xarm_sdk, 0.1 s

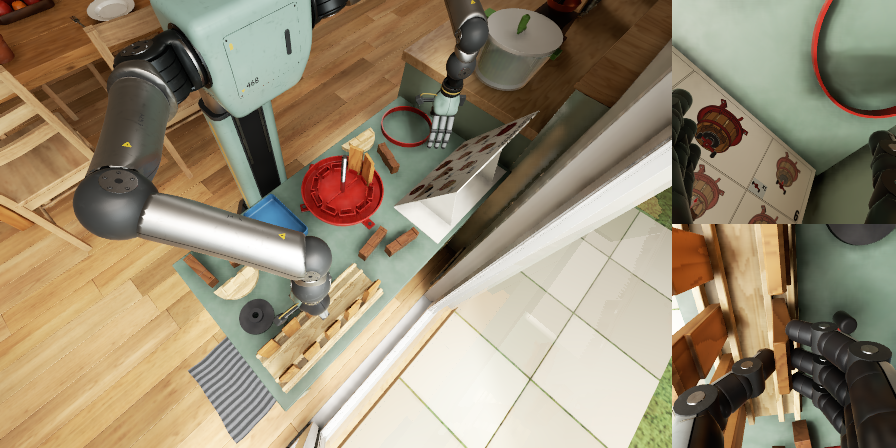R 566 -278 119, -6 0 -100, -100 0 6, 7, tips 0 -13 145, 23 11 147, 0 11 147, -23 11 147. L 425 421 135, 0 1 -100, -67 74 0, 126, tips 0 76 145, 23 -74 147, 0 -74 147, -23 -74 147. Base. Camera 722 -365 912, -31 33 -89, 70 71 2
right.set_servo_cartesian([566.1, -277.8, 119.3, 176.3, -0.1, -90.2])
right.set_gripper_position(46)
right.move_thumb(0.0, -13.5, 145.3)
right.move_index(23.0, 10.6, 147.1)
right.move_middle(0.0, 11.0, 146.6)
right.move_ring(-23.0, 10.7, 146.8)
left.set_servo_cartesian([425.1, 421.3, 134.9, 179.9, 0.4, -138.1])
left.set_gripper_position(850)
left.move_thumb(0.0, 75.7, 144.9)
left.move_index(23.0, -74.0, 146.6)
left.move_middle(0.0, -74.0, 146.6)
left.move_ring(-23.0, -74.0, 146.6)
base.move(0.0, 0.0, 0.0)

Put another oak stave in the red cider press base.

right.set_servo_cartesian([565.3, -277.8, 131.5, 176.4, -0.1, -90.2])
right.set_gripper_position(0)
right.move_thumb(0.0, -3.5, 141.3)
right.move_index(23.0, 4.7, 145.1)
right.move_middle(0.0, 7.6, 145.1)
right.move_ring(-23.0, 4.7, 144.8)
left.set_servo_cartesian([425.1, 421.2, 135.1, 179.9, 0.4, -138.1])
base.move(0.1, 0.1, 0.0)
